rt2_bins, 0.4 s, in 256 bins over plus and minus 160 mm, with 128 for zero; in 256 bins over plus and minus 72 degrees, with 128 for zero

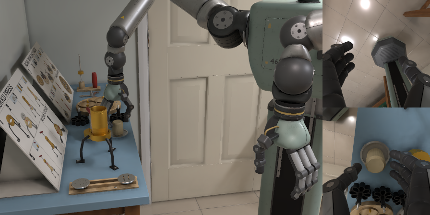R 199 -608 61, 3 -1 -100, 86 -51 3, 55, tips 0 -38 145, 23 33 146, 0 34 147, -23 34 147. L 511 54 175, 0 0 -100, -38 -92 0, 88, tips 0 54 145, 23 -52 147, 0 -52 147, -23 -52 147. Base. Camera 1260 175 620, -81 -45 -36, -48 88 -1

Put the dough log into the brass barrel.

0 128 128 116 128 128 128 219 128 136 128 128 122 128 128 122 128 128 122 128 128 128 128 128 128 128 75 128 128 128 128 128 128 128 128 128 128 128 128 128 128 128
